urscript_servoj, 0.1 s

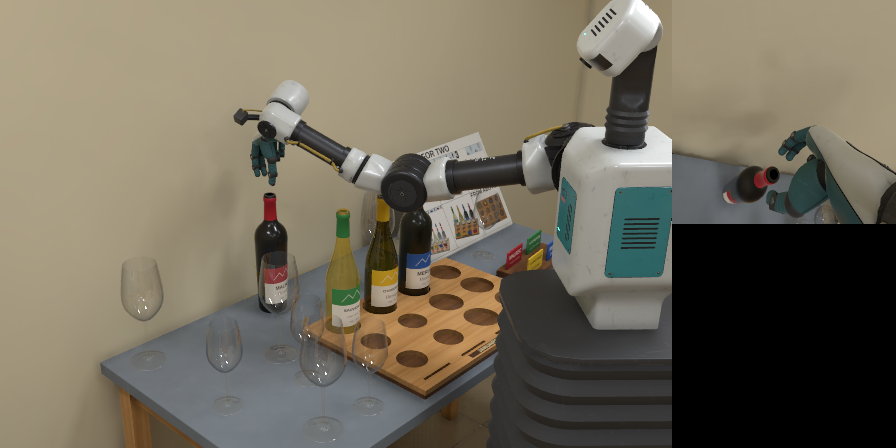R joints 66 22 50 -17 -90 43, 613 -524 354, 0 0 -100, 43 -90 0, 51, tips 15 14 125, 24 80 125, 6 80 125, -10 40 66, -22 39 60. Torso joints 403. Base. Camera 474 1265 989, -1 -92 -39, -100 1 0
servoj([1.1577, 0.3835, 0.8664, -0.2949, -1.5705, 0.7427])
rq_move(119)
set_thumb([0.015, 0.014, 0.125])
set_index([0.024, 0.080, 0.125])
set_middle([0.006, 0.080, 0.125])
set_ring([-0.010, 0.040, 0.066])
set_little([-0.022, 0.039, 0.060])
set_torso([0.403])
set_base([0.000, 0.000, 0.0000])

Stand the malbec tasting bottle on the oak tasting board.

servoj([1.1579, 0.3742, 0.8721, -0.3052, -1.5773, 0.7452])
set_index([0.023, 0.079, 0.125])
set_middle([0.006, 0.079, 0.125])
set_little([-0.021, 0.039, 0.060])
set_base([-0.003, -0.023, -0.0020])
